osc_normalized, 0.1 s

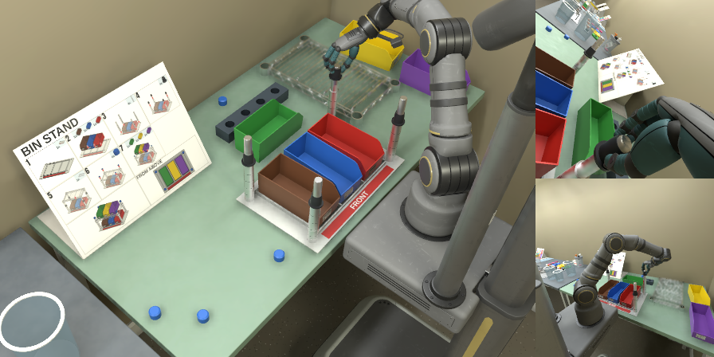R 469 -160 213, 12 21 -97, 49 84 25, 18, tips 12 22 105, 18 53 105, 3 53 105. Base. Camera -201 884 1146, 44 -51 -74, -75 -66 1

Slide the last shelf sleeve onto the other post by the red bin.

[0.001, 0.002, -0.042, 0.000, 0.000, 0.000, 0.90, 0.007, -0.004, 0.005, 0.000, 0.000, 0.000, 0.005, -0.002, 0.006, 0.000, 0.000, 0.000]
